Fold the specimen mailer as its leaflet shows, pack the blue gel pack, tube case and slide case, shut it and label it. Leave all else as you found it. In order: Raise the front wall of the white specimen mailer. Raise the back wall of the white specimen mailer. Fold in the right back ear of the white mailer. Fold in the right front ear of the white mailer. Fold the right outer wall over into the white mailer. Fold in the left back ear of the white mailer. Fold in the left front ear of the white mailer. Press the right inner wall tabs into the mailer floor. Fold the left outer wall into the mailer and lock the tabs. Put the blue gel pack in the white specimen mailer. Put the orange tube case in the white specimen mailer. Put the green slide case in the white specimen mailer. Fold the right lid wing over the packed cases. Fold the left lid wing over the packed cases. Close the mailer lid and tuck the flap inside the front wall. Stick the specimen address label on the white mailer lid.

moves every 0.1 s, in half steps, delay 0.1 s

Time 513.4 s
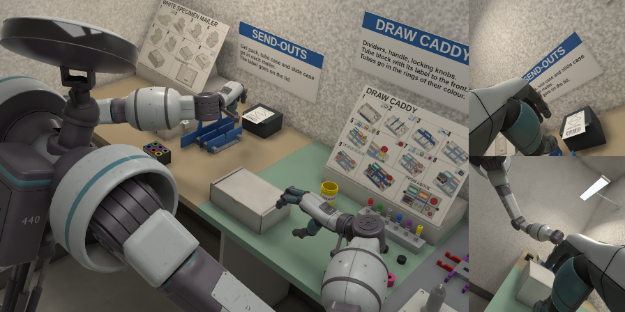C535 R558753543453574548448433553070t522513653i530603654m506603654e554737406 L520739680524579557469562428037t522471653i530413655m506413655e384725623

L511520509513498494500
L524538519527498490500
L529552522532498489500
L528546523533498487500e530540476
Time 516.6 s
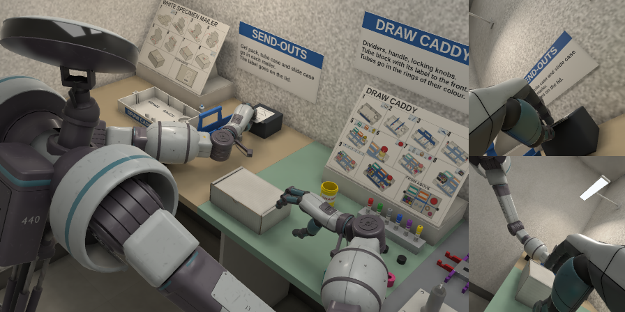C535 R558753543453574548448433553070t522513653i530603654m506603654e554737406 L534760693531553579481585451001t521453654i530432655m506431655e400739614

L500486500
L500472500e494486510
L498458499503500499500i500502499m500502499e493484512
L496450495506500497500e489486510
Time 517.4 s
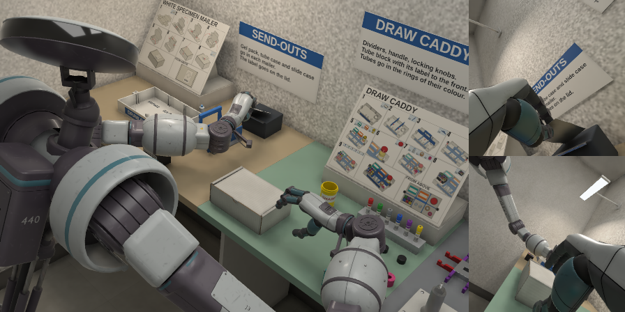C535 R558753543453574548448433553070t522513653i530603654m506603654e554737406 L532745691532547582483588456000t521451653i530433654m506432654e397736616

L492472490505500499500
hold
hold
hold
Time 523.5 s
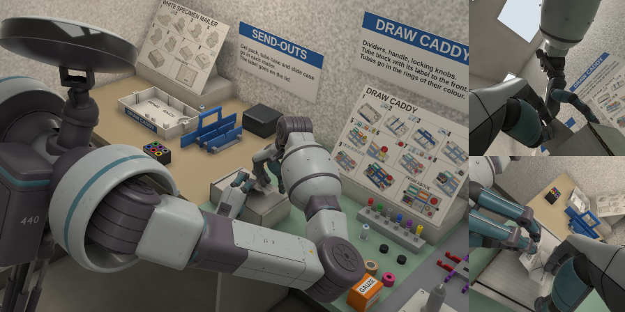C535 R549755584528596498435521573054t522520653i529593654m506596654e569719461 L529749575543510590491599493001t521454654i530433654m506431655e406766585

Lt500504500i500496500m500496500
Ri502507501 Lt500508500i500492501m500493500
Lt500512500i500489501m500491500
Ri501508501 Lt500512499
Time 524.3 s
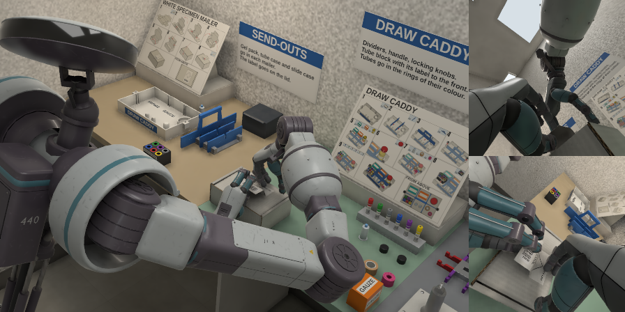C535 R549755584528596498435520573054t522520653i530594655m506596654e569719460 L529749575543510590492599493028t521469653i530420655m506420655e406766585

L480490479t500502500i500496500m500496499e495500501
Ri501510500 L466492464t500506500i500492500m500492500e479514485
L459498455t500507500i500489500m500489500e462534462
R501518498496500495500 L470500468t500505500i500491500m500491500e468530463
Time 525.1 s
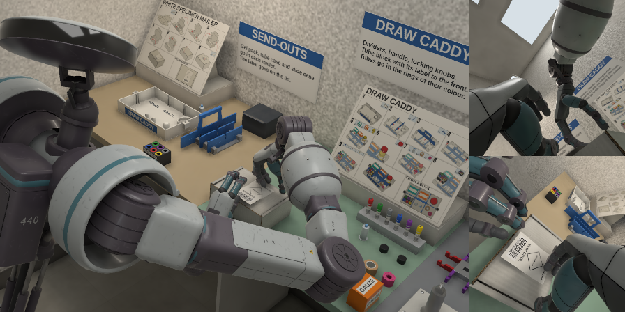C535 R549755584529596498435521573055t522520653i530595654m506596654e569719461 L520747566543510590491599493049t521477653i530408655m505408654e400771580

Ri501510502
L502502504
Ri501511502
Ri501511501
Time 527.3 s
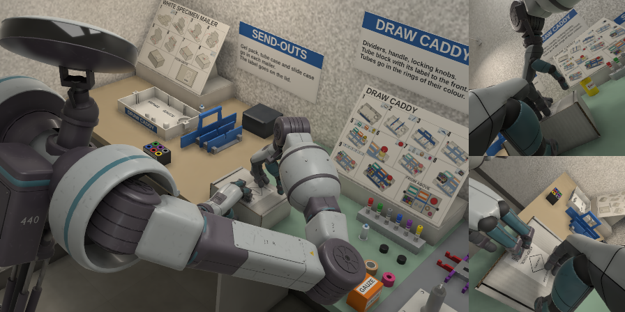C535 R547755581529596498435521573057t522520653i529600655m506596654e569719458 L523765567537574557460568438049t521476653i530408655m505407654e395775573

R477516475e503498483
R477516475i503502500 Li499501500
R485516482i504501501
Ri504499501
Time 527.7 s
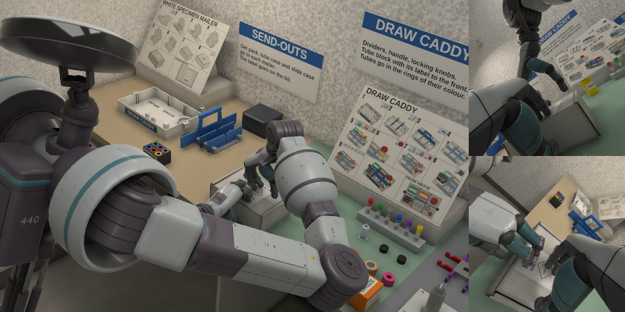C535 R542755577529596498435521573059t522520653i529603655m506596654e570719454 L523765567537573557460568438049t521476653i530408655m506407654e395775573

Ri503498501 Lm500502500
R502516497i503497500 Li501500500
R502512497i502497500 L502502504m500503500
R502492497i502496500 L502482504e510496511
R505466496t500497500i502500500m500503500 L500454504t500502500i500498500m499500500e520492514
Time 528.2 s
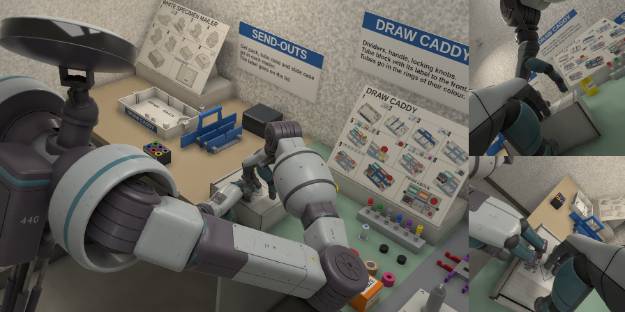C535 R541755576529596498435521573058t522520653i531600655m506596654e570719454 L523765567537574557460568438048t521476653i530408655m506407655e395775573

R512434491t500493500i500504500m500507500 L491428511t500506500i500494500m499494500e519486518
R520418477t500490500i498508499m500510500 L478418517t500509500i500491500m500489500e509482524
R532428461t500489500i498510499m500511500 L459428531t500511500i500489500m500488500e485480533
R546442448t500488500i498511500m500511500 L447444543t500511500i500489500m500488500e463480539
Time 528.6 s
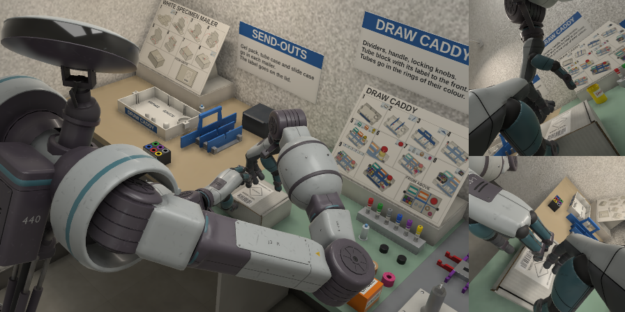C535 R543743573530595497435523573068t521514653i532603655m506602654e572713454 L521752569537574556460567438057t521481653i530403655m505403655e399772578

R554454439t500491500i499508500m500509500 L457464554t500512500i500489500m500489500e457478542
R557454438m500505500 L475476562t500510500i500490500m500490500
R558456437 L486486568t500507500
R553460441 L489488566
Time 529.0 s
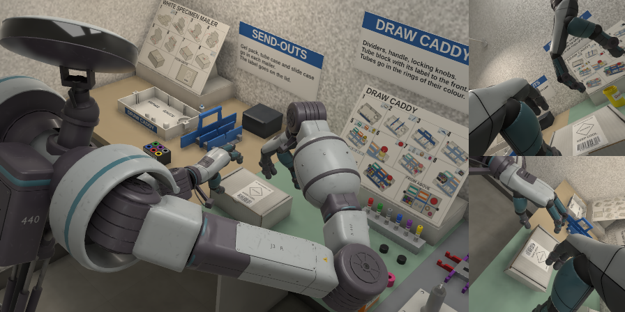C535 R554731561530595497435523573090t521503653i530613655m506614654e575706442 L513742580537574556459567438085t521495653i530389655m506389655e391768586

R533476464 L494492543500500500500
R512492488
hold
hold
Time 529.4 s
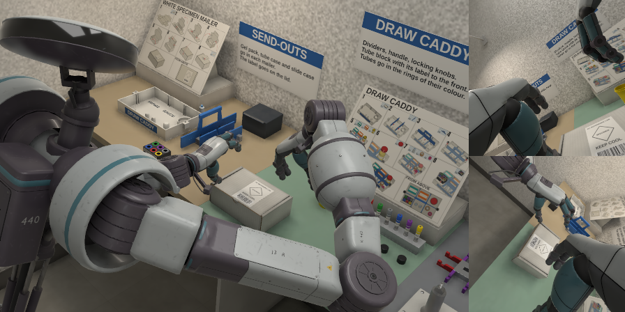C535 R561725552530595497435523573091t521502653i530614654m506614654e576703433 L511740589537574556459567438092t521498653i530386655m506386655e386764590

hold
hold
hold
L499502497e501496505
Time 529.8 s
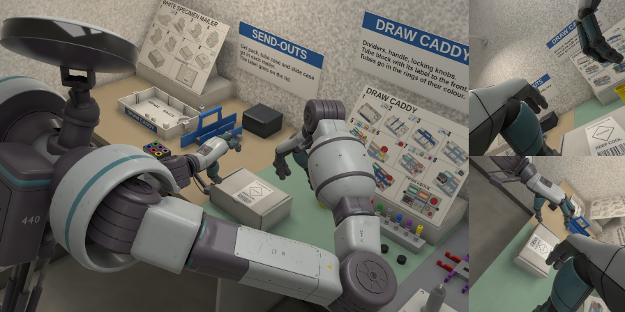C535 R561725553530595496435523573091t521502653i530614654m506614654e576703434 L511740589537574556459567438092t521498653i530386655m506386655e386765590

hold
hold
L507482516t500501500i500499500m500498500
L511462532t500505500i500495500m500495500
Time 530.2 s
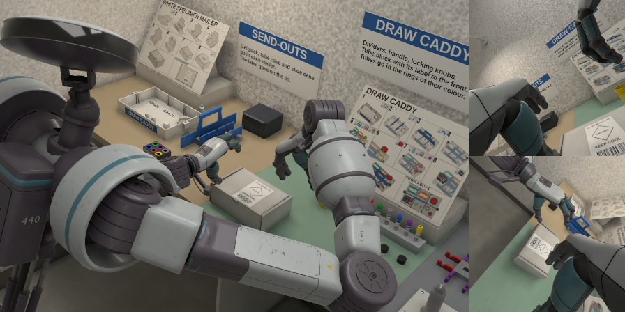C535 R561726553530595496435523573091t521502653i530614654m506614654e576703434 L511740589537574556459567438092t521498653i530386655m506386655e386764591

L514448540t500508500i500492500m500492500
L511446541t500508500i500492500m500492500e521472531
L508442542e519468534
L505442540e517470531
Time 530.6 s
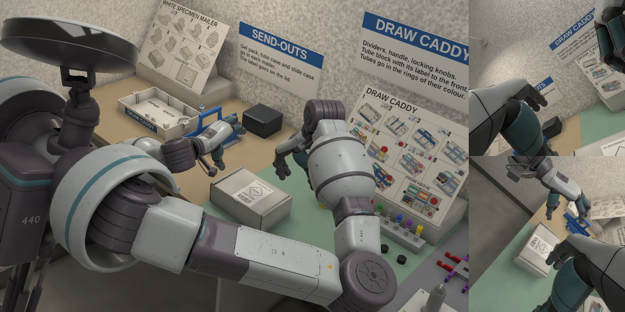C535 R561726553530595496435523573091t521502653i530614654m506614654e576703434 L514729598537574556459567438109t521507653i530377655m506378655e390760596

L502464524
L499486509
hold
hold
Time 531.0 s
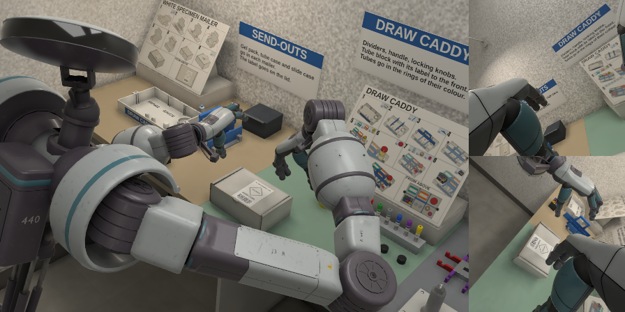C535 R561726553530595496435523573091t521502653i530614654m506614654e576703434 L514723602537574556459567438111t521508653i530376655m505376655e393756600

hold
hold
hold
hold
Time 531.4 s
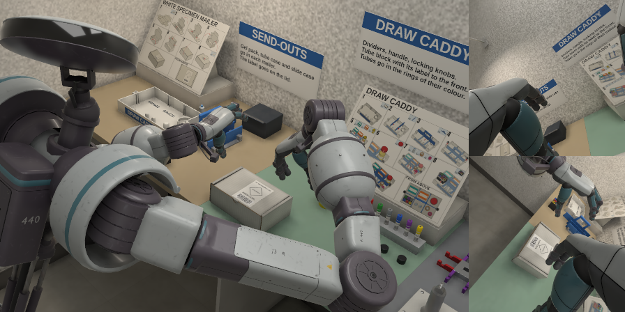C535 R561726553530595496435523573091t521502653i530614654m506614654e576703434 L514723602537574556459567438111t521508653i530376655m505376655e393756600

hold
hold
hold
hold
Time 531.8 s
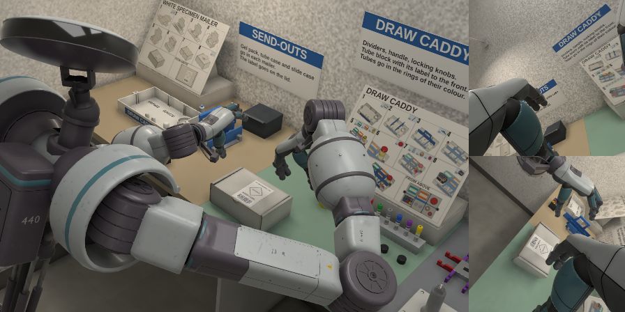C535 R561726553530595496435523573091t521502653i530614654m506614654e576703434 L514723602537574556459567438111t521508653i530376655m505376655e393756600

done
